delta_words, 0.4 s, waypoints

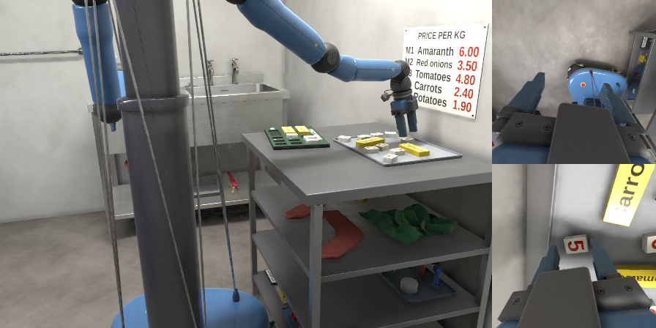R 588 345 1447, 21 98 -6, -79 14 -59, 54. L -507 334 1621, 0 100 0, 100 0 -5, 94. Base. Camera 1216, -1 30 95, 100 3 0

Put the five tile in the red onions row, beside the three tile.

R down 20 L up 1 B500500500
